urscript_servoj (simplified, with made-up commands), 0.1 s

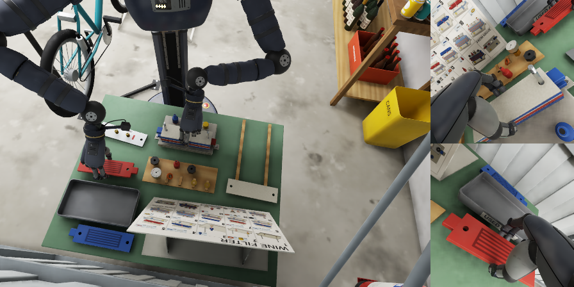R joints 79 59 -122 110 22 -56 106, 496 -311 839, 0 0 -100, 95 -32 0, 50, tips 15 14 124, 24 79 125, 6 79 125, -10 42 56, -22 42 51. L joints 44 26 -80 115 15 -79 62, 431 -6 875, 1 1 -100, -93 38 0, 59, tips 16 -9 124, 24 -83 125, 6 -83 125, -10 -43 56, -22 -41 51. Torso joints 765. Camera 892 -66 1751, -41 16 -90, 21 97 8
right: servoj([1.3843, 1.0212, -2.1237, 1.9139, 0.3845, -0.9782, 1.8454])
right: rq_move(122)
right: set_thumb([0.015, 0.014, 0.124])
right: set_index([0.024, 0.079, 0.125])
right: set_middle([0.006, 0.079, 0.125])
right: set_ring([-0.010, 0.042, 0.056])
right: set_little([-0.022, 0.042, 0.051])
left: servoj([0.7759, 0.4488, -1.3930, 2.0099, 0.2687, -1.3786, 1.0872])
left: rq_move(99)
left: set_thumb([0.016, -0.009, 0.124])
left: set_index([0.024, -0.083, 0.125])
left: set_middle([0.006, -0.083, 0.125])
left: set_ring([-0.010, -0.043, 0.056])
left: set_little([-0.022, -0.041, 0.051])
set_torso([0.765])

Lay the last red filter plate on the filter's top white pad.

right: servoj([1.3850, 1.0218, -2.1236, 1.9148, 0.3849, -0.9785, 1.8450])
right: rq_move(161)
right: set_thumb([0.017, 0.045, 0.117])
right: set_index([0.023, 0.063, 0.122])
right: set_middle([0.005, 0.063, 0.121])
right: set_ring([-0.011, 0.042, 0.056])
right: set_little([-0.021, 0.041, 0.052])
left: servoj([0.7768, 0.4481, -1.3930, 2.0096, 0.2691, -1.3787, 1.0867])
left: rq_move(76)
left: set_thumb([0.015, -0.006, 0.124])
left: set_index([0.024, -0.087, 0.125])
left: set_middle([0.006, -0.088, 0.125])
left: set_ring([-0.010, -0.041, 0.059])
left: set_little([-0.022, -0.040, 0.054])
